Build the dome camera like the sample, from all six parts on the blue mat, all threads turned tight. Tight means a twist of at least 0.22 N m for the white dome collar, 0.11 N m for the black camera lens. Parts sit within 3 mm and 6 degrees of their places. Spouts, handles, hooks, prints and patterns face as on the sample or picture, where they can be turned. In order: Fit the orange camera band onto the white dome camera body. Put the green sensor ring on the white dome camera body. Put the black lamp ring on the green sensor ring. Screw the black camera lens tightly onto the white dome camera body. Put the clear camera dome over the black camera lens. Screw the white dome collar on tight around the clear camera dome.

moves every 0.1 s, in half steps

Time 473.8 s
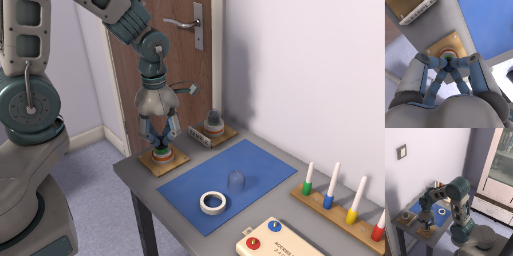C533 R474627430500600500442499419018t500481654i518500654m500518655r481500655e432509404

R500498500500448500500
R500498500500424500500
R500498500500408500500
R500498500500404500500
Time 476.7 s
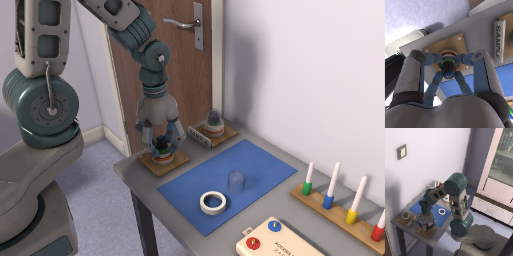C533 R474633430500600499589499454045t500468658i532500657m500532658r468500657e440509403

R500500500500502500500
R500500498500514500500t500505500i496500500m500494500r505500500
R500500500502526500500t500505500i494500500m500494500r505500500
R500500500502534500500t500505500i494500500m500495500r505500500
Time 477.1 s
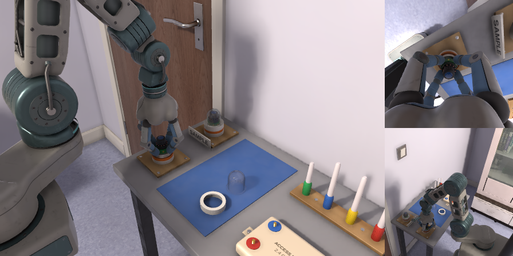C533 R474633430500600500582500443033t500474658i526500658m500526658r474500658e440509403

R500500500500538500500t500503500i495500500m500497500r505500500
R500500500500538500500t500502499i497500499m500496499r503500499
R500500500500532500500t500506497i492500496m500490496r508500496
R500500500500518500500t500509496i487500494m500485494r513500494
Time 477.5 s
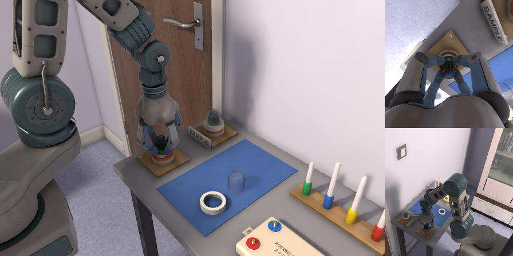C533 R474633429500600500566500425031t500475658i525500658m500525658r475500657e439509404

Rt500507497i489500495m500488495r510500495
R500500500500502500500t500502499i497500499m500497498r503500499
Rt500498501i502500501m500502501r498500501
Rt500496500i504500500m500504500r496500500
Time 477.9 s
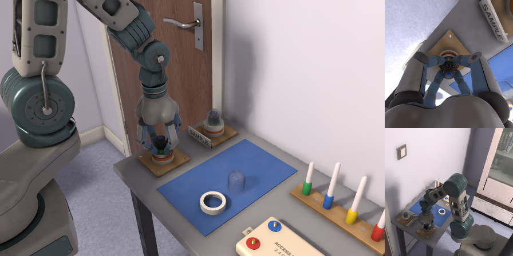C533 R474633430500600500564500423033t500474658i526500658m500526658r474500658e439510404

Rt500494500i506500500m500506500r494500500
Rt500493500i508500500m500508500r493500500
Rt500496500i505500500m500505500r495500500
hold
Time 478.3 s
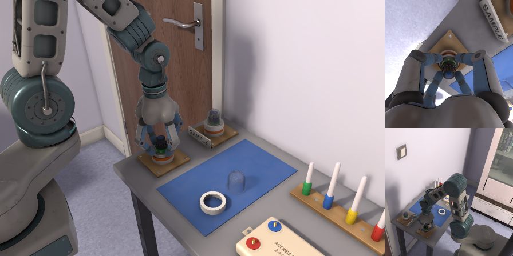C533 R474633430500600500564500424047t500467658i533500658m500533658r467500658e439510404

Ri500500499m500500499
R500496500
R500490500500496500500
R500484500500476500500r501500500
R500482500500454500500
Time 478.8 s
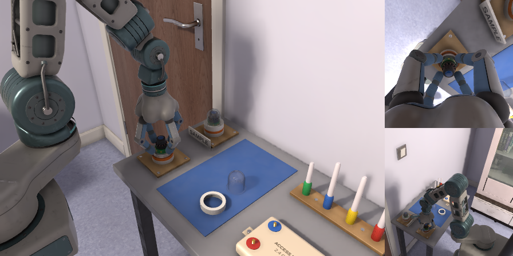C533 R474631430500600500570500428046t500467658i533500657m500532657r467500658e438509403

R502480500500438500500
R500482500500430500500
R500486500500432500500
R500490498498442502500
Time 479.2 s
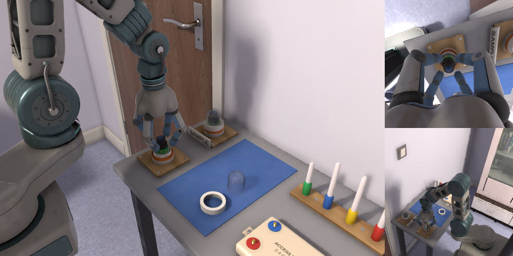C533 R474627430500600500595500468046t500467658i533500657m500532657r468500658e437508399

R500496500498466502500
R500500500500488500500
R500500500
hold
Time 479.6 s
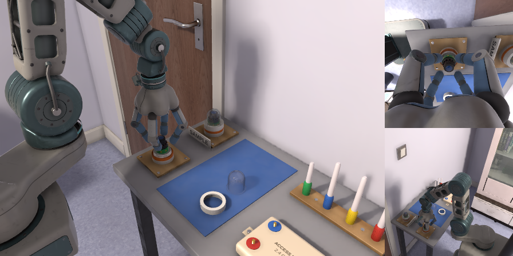C533 R474627430500600500599500483046t500467658i533500657m500532657r468500658e437508399

Rt500506500i496500500m500495500r505500500
hold
R500500500500504500500t500506500i496500500m500495500r505500500
R500500500500524500500t500506500i496500500m500495500r505500500
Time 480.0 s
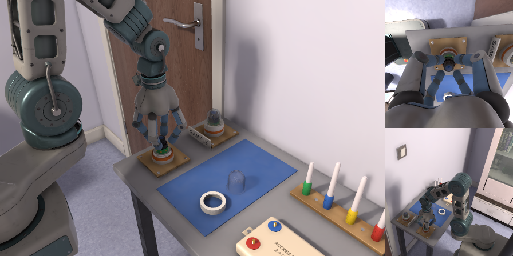C533 R474626429500600500598500482036t500473658i529500657m500528657r472500658e437508399

R500500500500548500500t500506500i496500500m500495500r505500500
R500500500500576500500t500506500i496500500m500495500r505500500
R500500500500600500500t500506500i496500500m500495500r505500500
R500500500500610500500t500501500i496500500m500495500r505500500
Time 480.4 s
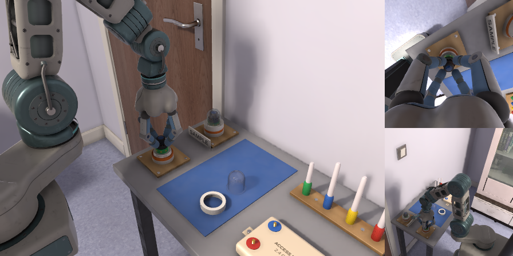C533 R474627430500600500577500436024t500479658i525500657m500523657r478500658e436508400

R500500500500612500500i496500500m500495500r506500500
R502500498500612500500t500500499i496500500m500495500r506500500
R502500500500612500500i496500500m500499500r500500499
R502500500500614498500i496500500r500500499
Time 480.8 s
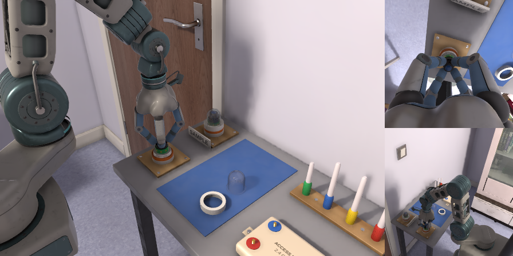C533 R474627429499600500506500400022t500479658i521500657m500519658r480500659e434508402

R500500500500610498500t500505498i496500498m500494497r508500496
R500500500500590500500t500512495i486500493m500482491r522500490
R500500500500566500500t500518491i476500486m500472484r531500483
R500500500500536500500t500520489i473500483m500469481r533500480
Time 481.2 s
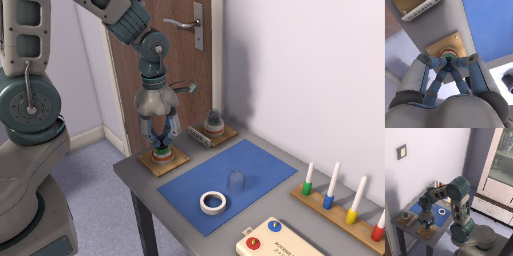C533 R474627429500600500443500418018t500481657i518500657m500518657r481500658e432509403

hold
R502498500t500517491i477500486m500473484r529500483
Rt500513493i482500490m499478488r524500487
Rt500510495i487500493m499483491r518500491
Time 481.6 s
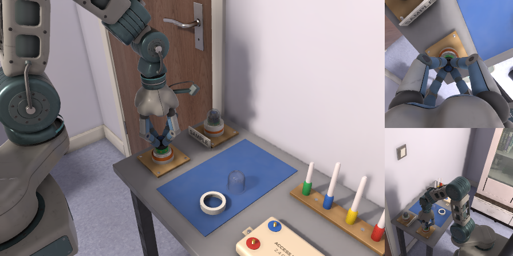C533 R474627429500600500439500421018t500481657i518500657m500518657r481500658e432509403

R502498500500506500500t500504499i495500498m500494498r506500498
R502498500500510500500t500499500i501500500m500501500r499500500
R502500500500508500500t500497500i503500500m500503500r497500500
R500500500500500500500t500495499i505500499m500504499r496500499
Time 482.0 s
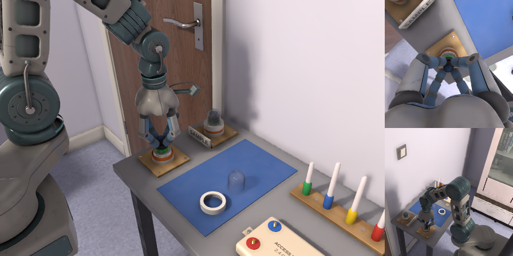C533 R474627429499600500435500424023t500478657i520500657m500521658r478500659e432509403

R500500500500474500500t500494500i507500500m500507499r493500499
R500500500500446500500t500496500i505500500
R500500500500422500500i503500501m500504500r497500499
R500500500500408500500
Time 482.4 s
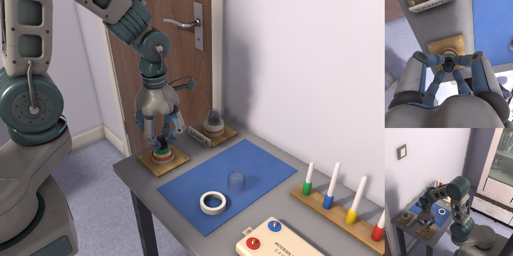C533 R474627430500600500473500404034t500473657i526500657m500526657r473500658e433509403

R498500500500400500500r501500500
R500500500500398500500
R500500498500398500500
R500500498500402500500t500501500r501500500
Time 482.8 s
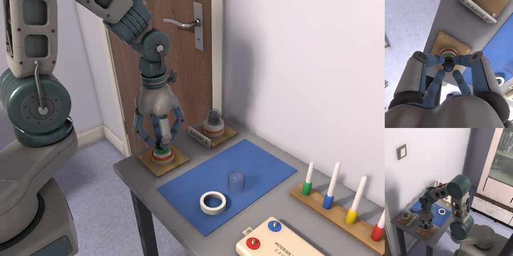C533 R474627429500600500545500411034t500473657i526500657m500527657r473500658e434508402

R500500500500420500500t500505498i492500497m500492497r508500497
R500500500500442500500t500503500i497500500m500497500r503500500
R500500500500468500500t500506498i490500496m500490496r511500496
Rt500500501i501500501m500501501r499500501
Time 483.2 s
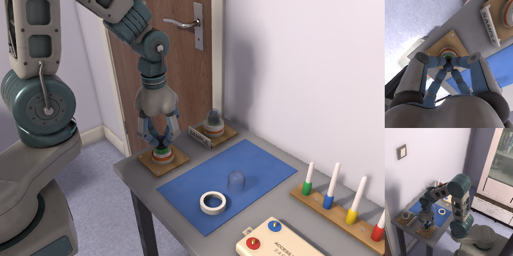C533 R474627429500600500574500432023t500478656i520500656m500520655r480500656e435508400

Rt500504498i493500497m500493497r507500497
Rt500506497i491500496m500491496r510500495
Rt500512494i481500490m500482491r519500490
R500500500500504500500t500515492i476500486m500478487r525500485
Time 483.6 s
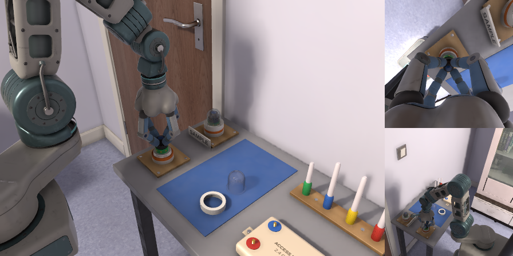C533 R474627429500600500573500432019t500480655i519500655m500518655r481500655e435508400

R500500500500524500500m500478487
R500498500500548500500
R500498500500570500500
R500498500500586500500
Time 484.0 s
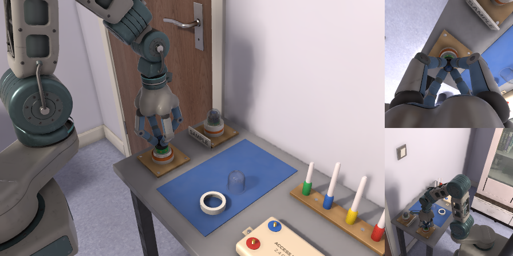C533 R474627429500600500542500409018t500480655i518500655m500517654r482500655e435508401

R500498500500590500500
R500498500500586500500
R500498500500576500500
R500498500500564498500
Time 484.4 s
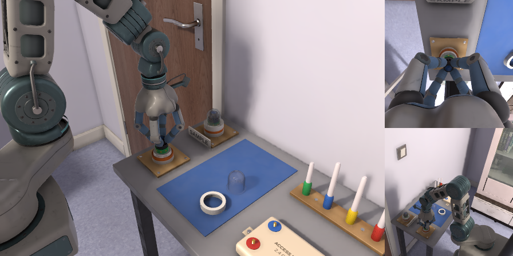C533 R474627429499600500485500401018t500480655i518500655m500517654r482500655e433509403

R502498500500554498500
R502498500500544500500
R502498500500528500500
hold
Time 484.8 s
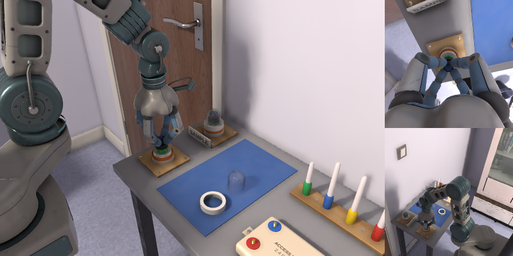C533 R474627429500600500460500408018t500480655i518500655m500517654r482500655e432509403

hold
R502498500500516500500
R502498500500530500500
R502498500500536500500
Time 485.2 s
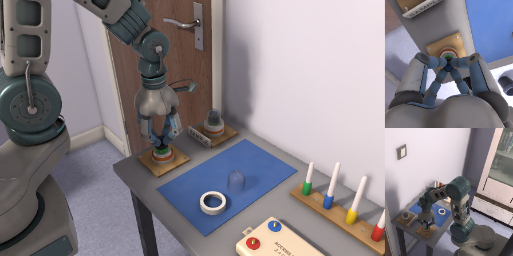C533 R474627429500600500449499414018t500480655i518500655m500517654r482500655e432509403

R502498500500538500500
R502498500500538498500
R502500500500534498500
R502500500500522500500
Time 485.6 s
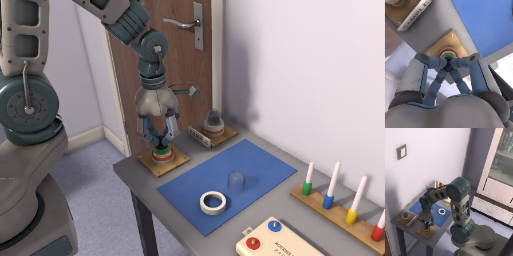C533 R474627429500600500430500428018t500480655i518500655m500517654r482500655e431509404

R502498500500510500500
hold
hold
R502500500500508500500t500507497i488500494m500489494r513500494
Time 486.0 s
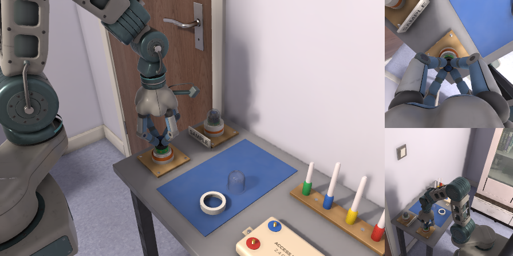C533 R474627429500600500429500430018t500480655i518500655m500517654r481500655e431509404

R502500500500512500500t500501500i499500500m500501500r499500500
R502500500500510500500t500498500i502500500m500502500r498500500
Rt500496500i504500500m500503500r496500500
R500500500500496500500t500488501i513500501m500512501r489500500
